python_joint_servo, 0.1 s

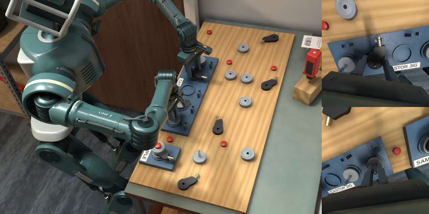R joints 82 18 -102 103 -101 77 -68, 384 -17 66, 0 0 -100, -43 -90 0, 15. L joints 79 51 -98 103 78 -71 16, 454 227 62, 6 -4 -100, -62 -79 0, 46. Torso joints 366. Base. Camera 598 -1096 1390, -15 64 -75, 99 9 -12
right.servo_j([1.427, 0.319, -1.789, 1.793, -1.768, 1.345, -1.183])
right.gripper.move(0.015)
left.servo_j([1.376, 0.897, -1.709, 1.805, 1.354, -1.245, 0.284])
left.gripper.move(0.046)
torso.move(0.366)
base.move(0.000, 0.000, 0.000)

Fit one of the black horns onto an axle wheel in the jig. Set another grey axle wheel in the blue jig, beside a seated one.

right.gripper.move(0.024)
left.gripper.move(0.055)
